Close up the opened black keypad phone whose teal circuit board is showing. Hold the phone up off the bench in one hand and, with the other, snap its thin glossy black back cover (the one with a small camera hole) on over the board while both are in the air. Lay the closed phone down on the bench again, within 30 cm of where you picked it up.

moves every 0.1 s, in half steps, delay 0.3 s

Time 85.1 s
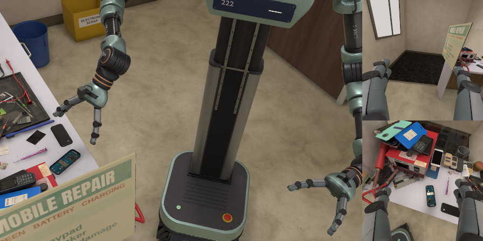C545 R438724457453574452420487559126t500425646i512574647m488574647e458662562 L609722393419511442441494581126t500575645i512426647m488426647e658682499

R501498502 L501498502
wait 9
Lt500502499i500498499m500498499
Lt500510494i500490495m500490495
Lt500519488i500480489m500480489
Lt500523483i500476484m500476484
Lt500517485i500481486m500481486
hold
Lt500504496i500495496m500495496
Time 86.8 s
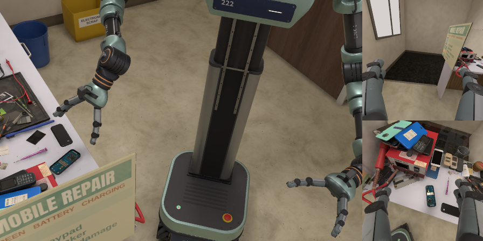C545 R438724457453574452420487559126t500425646i512574647m488574647e458662562 L609722393419511442441494581126t500589637i512412640m488412640e658682499

hold
Rt500501500i500499500m500499500
R495520512505500496500t500509500i500491500m500491500
R487556529516502491500t500512500i500488500m500488500
R480582539525504487500t500511499i500489499m500489499
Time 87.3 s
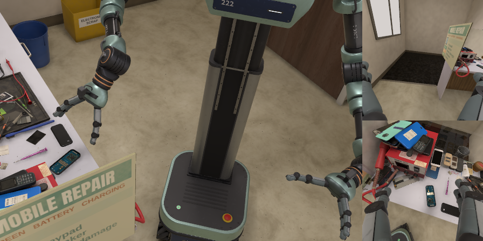C545 R438724457453574452420487559126t500425646i512573647m488573647e458662562 L609722393419511442441494581126t500602626i512398628m488398628e658682499

R479586541527504484500t500508499i500490499m500490499
R474588539526504482500t500506500i500489500m500489500
R471588535526504480500t500506500i500488500m500488500
R466588526527504478500t500506500i500488499m500488499
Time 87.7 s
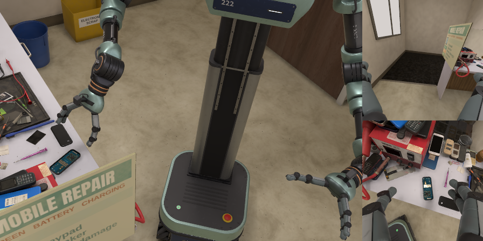C545 R435739464459584465420485558103t500439645i512559647m488559647e460665560 L609722393419511442441494581126t500602625i512397628m488397628e658682499

R463588515526504476500t500507500i500488494m500488494
R468576497521502473500t500508500i500488490m500488490
R477564477517500470500t500509499i500494493m500494493
R487542475512498476500t500509496i500497495m500497495
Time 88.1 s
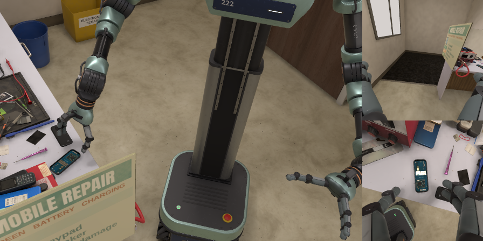C545 R428759470473595483419487558080t500446646i512544645m488544645e462672550 L609722393419511442441494581126t500602625i512397628m488397628e658682499

R497516488t500509492
R501500502501500498500t500507493i500499498m500499498
Rt500506502i500495498m500495498
Rt500498503i500501500m500501500
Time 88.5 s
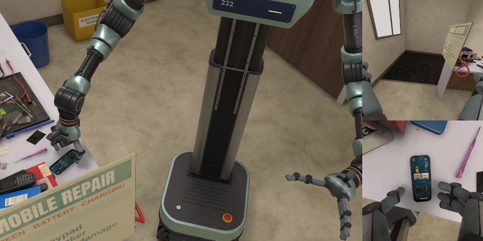C545 R425769465489599492417495556062t500457643i512536637m488536637e463676536 L609722393419511442441494581126t500602625i512397628m488397628e658682499

Rt500501496i500501501m500501501
Rt500505496i500498500m500498500
Rt500501496i500501500m500501500
Rt500499497
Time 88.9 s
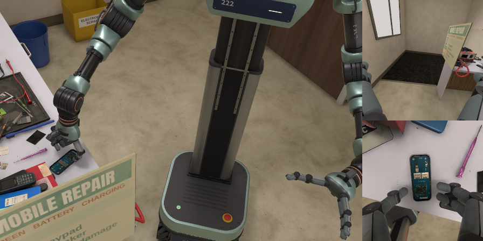C545 R425769466489599492418496556057t500461640i512535636m488535636e463676535 L609722394419511442441494581126t500602625i512397628m488397628e658682499

hold
hold
hold
hold
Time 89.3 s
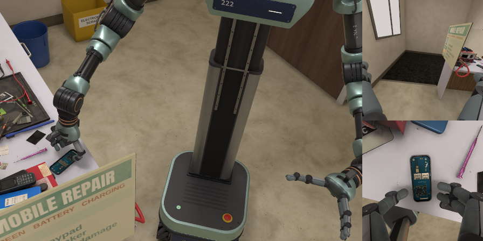C545 R425769466489599492418496557055t500463636i512535636m488535636e463676535 L609722393419511442441494581126t500602625i512397628m488397628e658682499

hold
R501496502
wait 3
R500502500501500498500
R499506498505500495500
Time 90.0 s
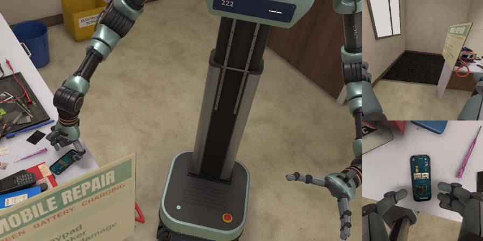C545 R425768466489599492418496557056t500463635i512536636m488536636e463676535 L609722393419511442441494581126t500602625i512397628m488397628e658682499

R499508496506500492500
R499508496506500492500
R499508496508500491500
R499508496507500490500
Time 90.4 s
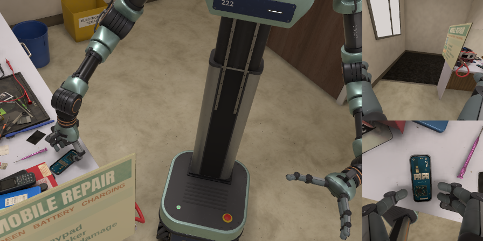C545 R425770465493600494418497557056t500463635i512536636m488536636e463676532 L609722393419511442441494581126t500602625i512397628m488397628e658682499

R499508496506500490500
R499508498
R502510501
R503510503
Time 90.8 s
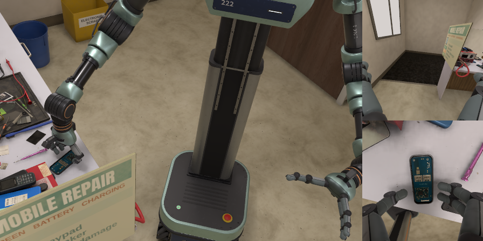C545 R425772464500600499417500556056t500463635i512536636m488536636e463676524 L609722393419511442441494581126t500602625i512397628m488397628e658682499

R501508502
R500506500
R500506500
R501508502
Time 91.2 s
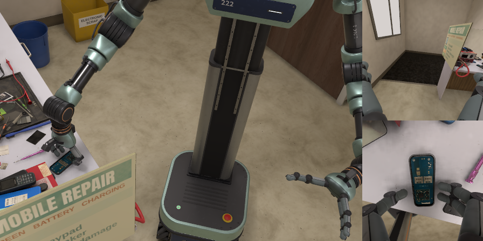C545 R425774464500600500417500556056t500463635i512536636m488536636e464677522 L609722393419511442441494581126t500602625i512397628m488397628e658682499

R501508504
R501506502
R500506500t500502498i500498497m500498497
R501498502t500502500i500499500m500499500
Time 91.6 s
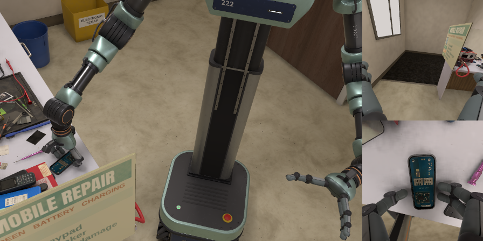C545 R425776464500600500417500556056t500463635i512536636m488536636e464677521 L609722393419511442441494581126t500602625i512397628m488397628e658682499

Rt500506499i500496499m500496499
Rt500508498i500494499m500494499
Rt500507498
hold
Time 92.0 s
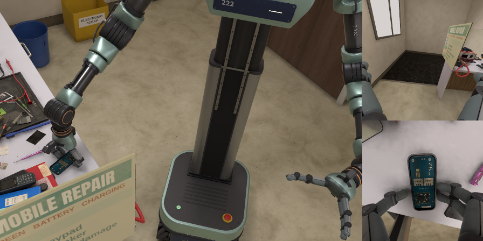C545 R425776464500600500417500556053t500464634i512535635m488535635e464677520 L609722393419511442441494581126t500602625i512397628m488397628e658682499

Rt500503499i500497499
Rt500502499i500498499m500498499
R500500500
R501504502t500500499i500496496m500496496
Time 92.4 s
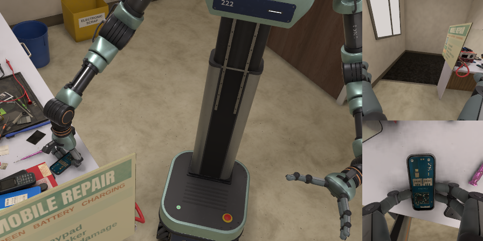C545 R425777464500600500417500556043t500470632i512530634m488530634e464677520 L609722393419511442441494581126t500602625i512397628m488397628e658682499

R501506502t500501497i500497496m500497496
Ri500498497m500498497
Ri500499499m500499499
hold
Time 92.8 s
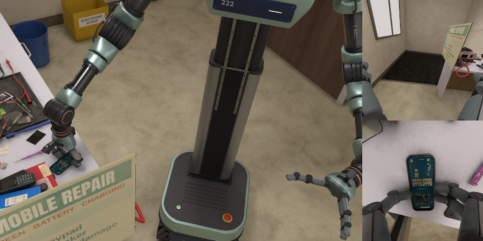C545 R425777464500600499417500556042t500470630i512529631m488529631e464677520 L609722393419511442441494581126t500602625i512397628m488397628e658682499

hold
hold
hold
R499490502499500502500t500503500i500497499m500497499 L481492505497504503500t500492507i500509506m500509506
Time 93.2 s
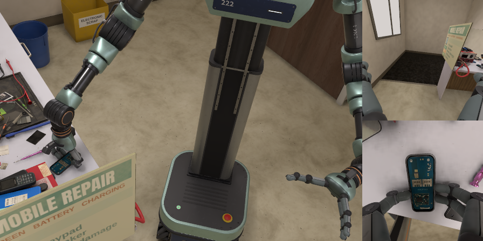C545 R425777464500600500417500556042t500470628i512530630m488529630e464677519 L609722393419511442441494581126t500602625i512397628m488397628e658682499

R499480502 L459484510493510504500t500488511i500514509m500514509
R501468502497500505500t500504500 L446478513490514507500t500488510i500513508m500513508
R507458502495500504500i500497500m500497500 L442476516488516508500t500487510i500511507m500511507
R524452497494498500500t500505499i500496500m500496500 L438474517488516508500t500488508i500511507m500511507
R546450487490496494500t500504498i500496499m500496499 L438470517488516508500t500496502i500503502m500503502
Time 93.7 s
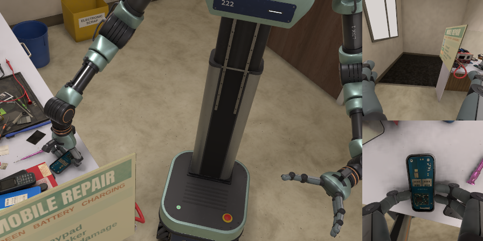C545 R425775464499600499417500556042t500470629i512529630m488529630e464677522 L603720395416507446445496584126t500594633i512407635m488407635e656683499

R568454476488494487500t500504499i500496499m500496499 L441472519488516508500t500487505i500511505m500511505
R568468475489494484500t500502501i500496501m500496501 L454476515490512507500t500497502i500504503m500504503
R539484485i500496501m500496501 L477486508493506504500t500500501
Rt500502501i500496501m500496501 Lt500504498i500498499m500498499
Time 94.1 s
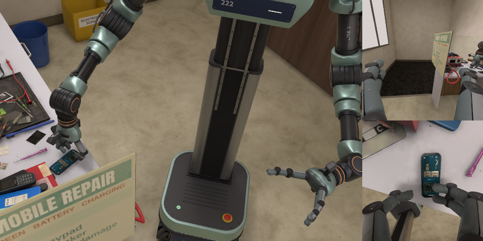C545 R433764461502600492416506554031t500476628i512524629m488524629e462676534 L588714399410497457457501590126t500581641i512418641m488418641e648686498

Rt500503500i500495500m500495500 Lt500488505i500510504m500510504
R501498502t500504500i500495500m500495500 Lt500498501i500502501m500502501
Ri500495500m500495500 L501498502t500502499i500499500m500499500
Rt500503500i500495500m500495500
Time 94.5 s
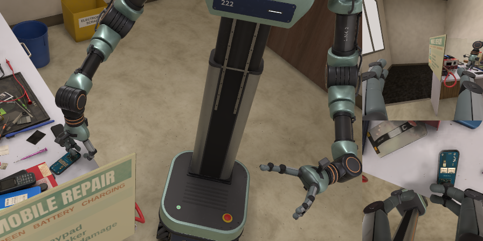C545 R438762459506599490416511553026t500477629i512520631m488520630e463676535 L585712400409494459459503591126t500580643i512421643m488421643e646686497

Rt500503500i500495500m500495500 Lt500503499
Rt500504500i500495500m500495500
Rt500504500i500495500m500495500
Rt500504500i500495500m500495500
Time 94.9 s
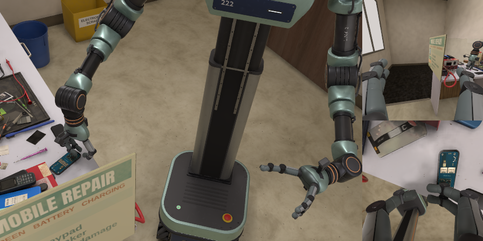C545 R438762459506599489416511553016t500481629i512514631m488514630e463676535 L585712400409494459459503591126t500579643i512422644m488422644e646686497

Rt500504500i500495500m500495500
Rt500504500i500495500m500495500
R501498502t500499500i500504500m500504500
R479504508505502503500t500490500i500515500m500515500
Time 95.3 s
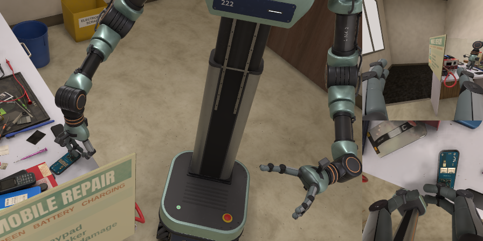C545 R438762459506599489416511553004t500486630i512508631m488508631e463676535 L585712400409494459459503591126t500579643i512422644m488422644e646686497

R452510516510504507500t500481500i500521500m500521500
R438518517513506509500t500479504i500525505m500525505
R439524519512506507500t500484505
R459530516509504504500
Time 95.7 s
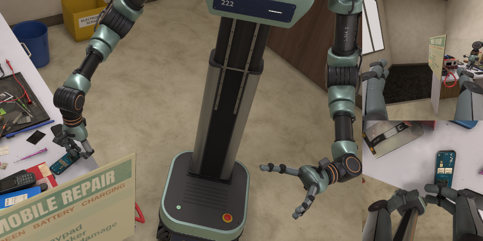C545 R434763461504600493416507554023t500478630i512518631m488518631e462676532 L585712400409494459459503591126t500579643i512422644m488422644e646686497

R482532509505502503500
R497522505
R501506502t500501499 L503498503
Rt500501500
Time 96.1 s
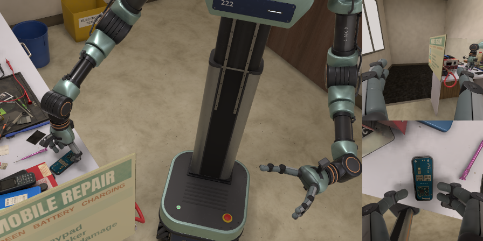C545 R424770464501600500418501557056t500463635i512535636m488535635e462676524 L585712400409494459459503591126t500579643i512422644m488422644e646686497

hold
Rt500499500
R502502499
R504506499
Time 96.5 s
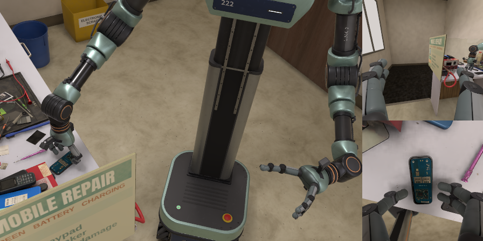C545 R424771464500600500418500557055t500463635i512536636m488536635e462676523 L585712400409494459459503591126t500579643i512422644m488422644e646686497

R502508499
R502510501
R501508502
R501508502
R500506500
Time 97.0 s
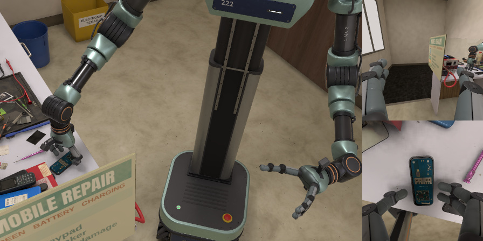C545 R424773464500600500418500557056t500463635i512536636m488536635e463676522 L585712400409494459459503591126t500579643i512422644m488422644e646686497

R501508502
R501506502
R502506501
R502506501
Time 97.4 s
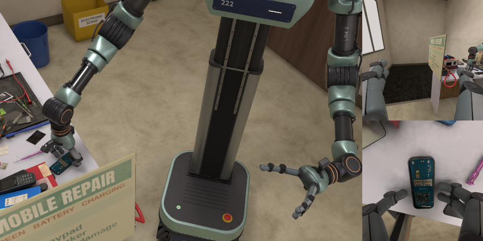C545 R424775464500600500418500557056t500463635i512536636m488536635e464677520 L585712400409494459459503591126t500579643i512422644m488422644e646686497

R502508501t500501499i500498498m500498498
R501498502t500502500i500499500m500499500
R501496502t500505499i500496499m500496499
Rt500508498i500495499m500495499
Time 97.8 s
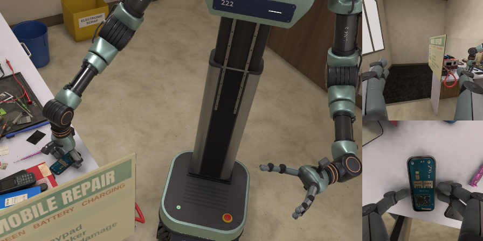C545 R424777464500600500418500557056t500463634i512536635m488536635e464677518 L585712400409494459459503591126t500579643i512422644m488422644e646686497

Rt500508498i500494499m500494499
Ri500496499m500496499
Rt500503499m500497499
Rt500502499i500498499
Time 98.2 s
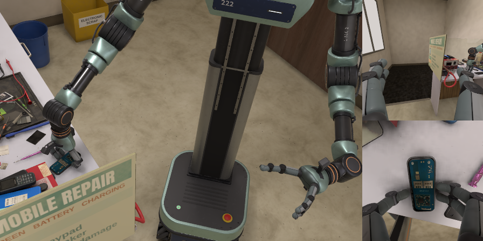C545 R424777464500600500418500557048t500468633i512532634m488532634e464677519 L585712400409494459459503591126t500579643i512422644m488422644e646686497

R501502502t500502498i500497498m500497498
R501506502t500503497i500495496m500496496
Rt500502497i500497496
R501504502m500497498
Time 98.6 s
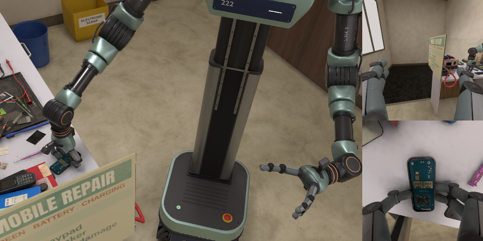C545 R424776464500600500418500557042t500471631i512530634m488530633e464677519 L585712400409494459459503591126t500579643i512422644m488422644e646686497

Ri500498499
Rt500503500
hold
hold
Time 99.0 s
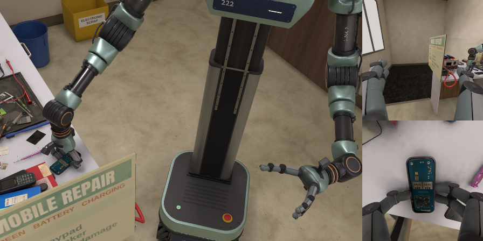C545 R424777464500600500418500557042t500470629i512529631m488529631e464677518 L585712400409494459459503591126t500579643i512422644m488422644e646686497

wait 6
R501498502
R501494502
R501488502
R502484501
R502482501t500504499i500496499m500496499
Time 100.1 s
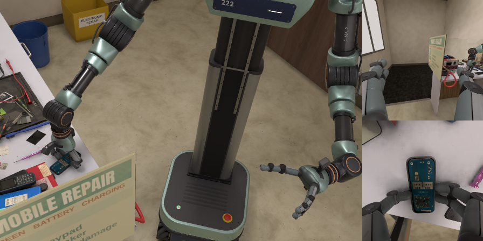C545 R424777464500600500418500557042t500470629i512530631m488529631e464677518 L585712400409494459459503591126t500579643i512422644m488422644e646686497

R501480502
R501478502t500505499i500496499
R501480502t500506498i500495499m500495499
R501486502
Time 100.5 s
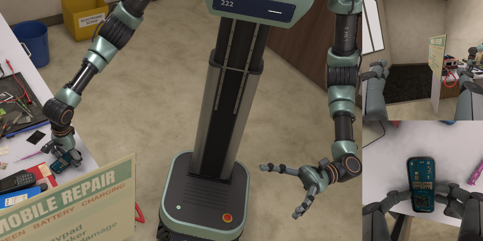C545 R425774464500600500418500557042t500470630i512529631m488529631e463676521 L585712400409494459459503591126t500579643i512422644m488422644e646686497

Rt500508497m500494498
hold
hold
R505484503497500503500 L487490506497504503500
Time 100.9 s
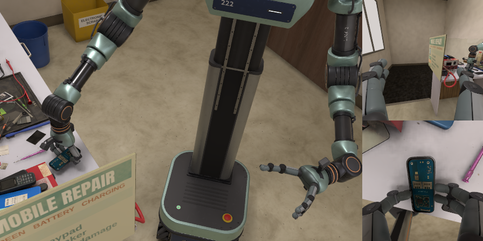C545 R424771464500600500418500557041t500470630i512528631m488528631e463676523 L585712400409494459459503591126t500579643i512422644m488422644e646686497

R511470503493500506500 L472484510493508504500
R529464498492498500500 L463478515491510505500
R546466487490496493500 L461476517489510505500
R568466475488494487500 L459472518490512507500
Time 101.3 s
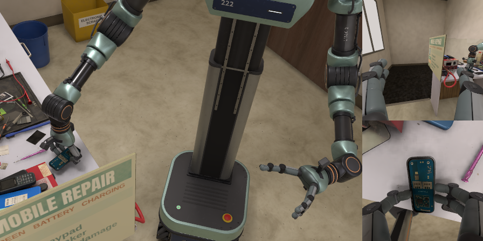C545 R425770464499600499418500557041t500470630i512528631m488528631e462676525 L584711400409493460460504592126t500579643i512422644m488422644e645687497

R582468468486492481500 L459472516488512508500
R593464467485490477500 L457472516488514508500
R596460471485490475500 L457472518488514508500
R592458474485490475500 L460470520488512508500
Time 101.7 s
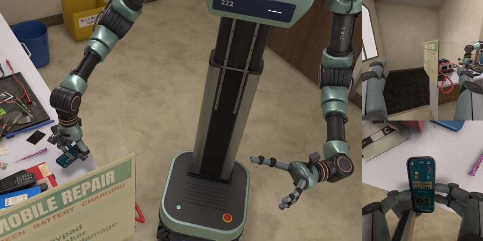C545 R436762460504599491416509554041t500470630i512528631m488528631e463676534 L574706404406485469468510594126t500579643i512422644m488422644e638688496

R593454476487488475500 L458468520488512508500
R592450474487488475500 L460468522487512506500
R590448472487488475500 L462468521487512506500
R587446471487488475500 L462468521486512508500
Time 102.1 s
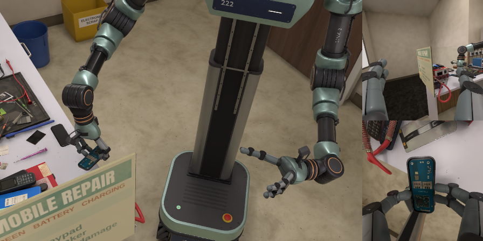C545 R456754453522596481416529546041t500470630i512528631m488528631e465677538 L565700408405477480476517595126t500579643i512422644m488422644e631689494

R585444470487486477500 L464468521486512508500
R582440468487486477500 L465468522488512508500
R581438469487484477500 L465468522488512508500
R579434469485484477500 L467468522486512508500
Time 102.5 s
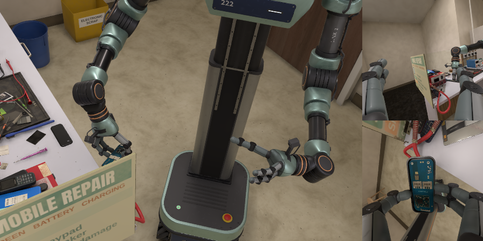C545 R475743446540588475419547534041t500470630i512529631m488528631e468679538 L556693412405471490483525595126t500579643i512422644m488422644e625689493

R574432469485484477500 L469468523486512508500
R571428472485484477500 L471468523488512508500
R571424472483482478500 L471468523488512508500
R568424475484480480500 L475472522487510506500
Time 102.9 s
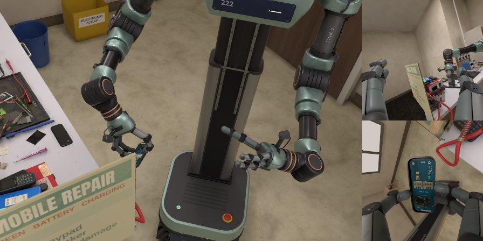C545 R492730439557577472425563520041t500470630i512529631m488528631e472681533 L548686417406465502489534594126t500579643i512422644m488422644e618688492

R566422475482480480500 L480476518489508505500
R566416477480480481500 L484478517491508505500
R561416481482480480500 L487482514493506504500
R560412483480476481500t500508496i500495499m500495499 L493488510495504504500
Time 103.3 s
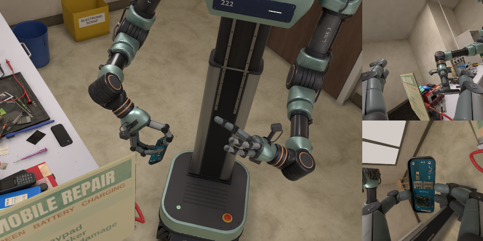C545 R507713432572564472434575501041t500470630i512529631m488528631e478684526 L542680422409461512494542591126t500579643i512422644m488422644e613688491

R558410484478476481500
R557410488476476482500
R552412493477476484500
R543422498480478487500
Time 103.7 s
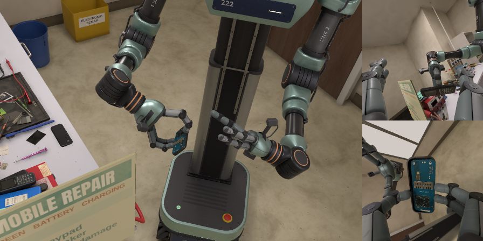C545 R521695428584549477447582480041t500471630i512529631m488528631e483685517 L540677424410459517497546589126t500579643i512422644m488422644e610687490

R533438499485484490500
R519464501490490493500
R507486502
hold
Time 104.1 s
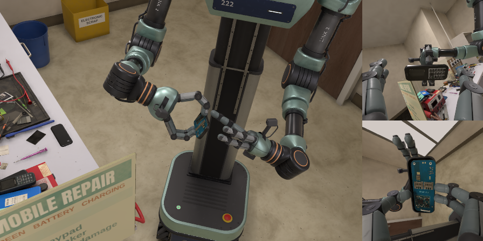C545 R531678426592537484460582459041t500471630i512529631m488529631e489685508 L540677424410459518497545589126t500579643i512422644m488422644e610687490

hold
hold
hold
R503500503
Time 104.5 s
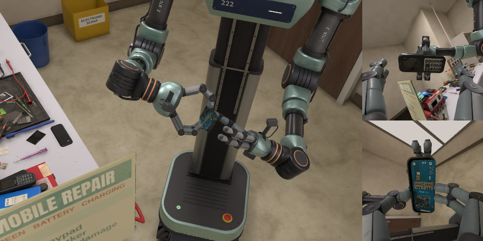C545 R532674426593534486463582456041t500471630i512529631m488529631e489685507 L540677424410459518497545589126t500579643i512422644m488422644e610687490

L501496504
hold
hold
hold
R493512504500500508500
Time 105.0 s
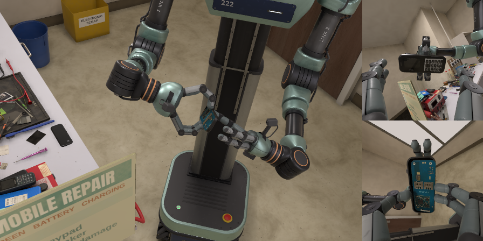C545 R532675426593534486463582456041t500471630i512529631m488529631e489685508 L540677424410459518497546589126t500579643i512422644m488422644e610687490

R481524507502500516500
R472534510503500524500
R464540512504500530500
R456544514505500532500
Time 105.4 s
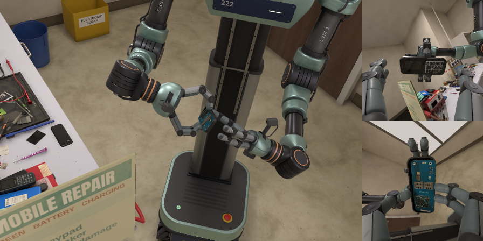C545 R530678427591539486459580457041t500471630i512529631m488529631e488685508 L540677424410459517497545589126t500579643i512422644m488422644e610687490

R451544516504500534500
R447544517506502536500
R447538519505502534500 L502500501
R451532518506500529500 L499504498
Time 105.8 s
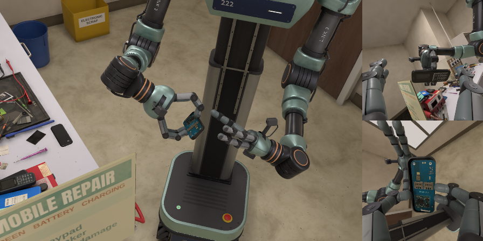C545 R521688430579560488441570459041t500471630i512529631m488529631e484684510 L540677424410459518497545589126t500579643i512422644m488422644e610687490

R460522513503498524500 L498510492501500502500
R477512508488484516500 L494516487499502504500
R495502504471464508500 L494518485500502506500
R501500502455444509500 L493520483502500506500
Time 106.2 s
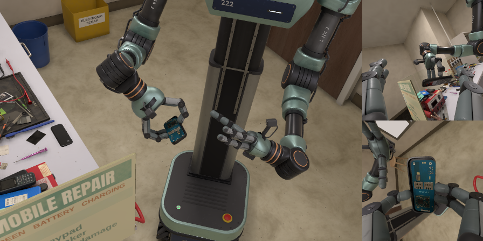C545 R510695433565576490427557462041t500471630i512529631m488529631e480683511 L539678423411459517496545589126t500579643i512422644m488422644e610687489

R502498501444432510500 L493520483502500506500
R503498503438426509500 L494520485500500506500
R502496501434420508500 L492518488500500506500
R501498502432416509500 L494516487502500506500
